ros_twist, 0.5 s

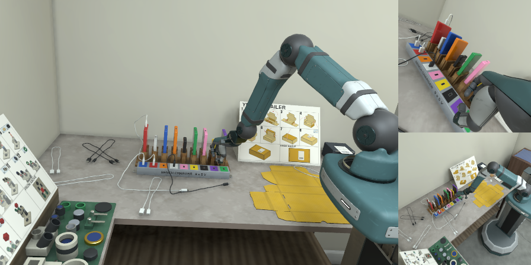R 378 -519 90, 16 -5 -99, 36 -93 11, 10, tips 18 29 106, 18 65 108, 7 44 74. Base. Camera 570 745 707, -8 -93 -37, -99 5 10

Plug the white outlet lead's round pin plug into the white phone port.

twist: {linear: {x: -0.091, y: 0.002, z: -0.089}, angular: {x: -0.08, y: 0.38, z: 0.31}}
gripper: {position: 0.012}
thumb: {thumb_x: 0.000, thumb_y: 0.000, thumb_z: 0.000}
index: {index_x: 0.000, index_y: 0.000, index_z: 0.000}
middle: {middle_x: 0.000, middle_y: 0.000, middle_z: 0.000}
cmd_vel: {linear: {x: 0.000, y: 0.000}, angular: {z: 0.000}}
